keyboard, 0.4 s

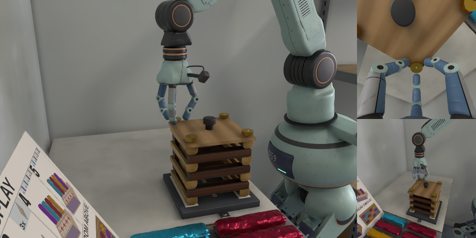R -7 246 787, 1 100 0, -94 1 -34, 38, tips 0 -27 146, 24 13 146, -23 14 147. Base. Camera 444, 0 31 95, 100 0 0

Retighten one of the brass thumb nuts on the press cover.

> f2 index 0 1 0
